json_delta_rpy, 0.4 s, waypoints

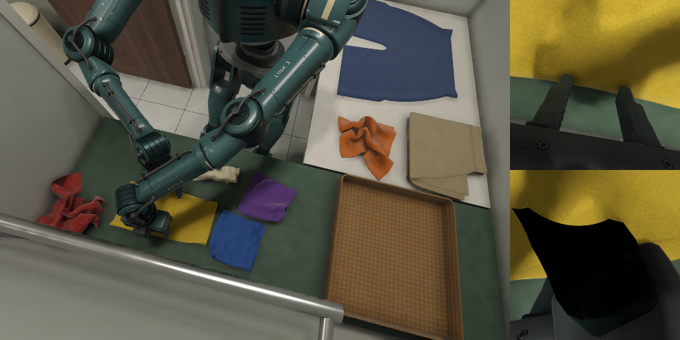R 512 -7 811, 27 9 -96, 29 -96 0, 48. L 625 29 810, 20 7 -98, -30 96 1, 47. Base. Camera 571 290 1530, -33 -13 -93, -48 88 5

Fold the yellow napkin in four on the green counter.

{"right": {"position": {"x": 0.3, "y": -0.5, "z": -13.0}}, "left": {"position": {"x": -0.2, "y": 0.1, "z": -12.9}}, "base": {"forward": 0.0, "left": 0.1, "turn_left": 0.0}}
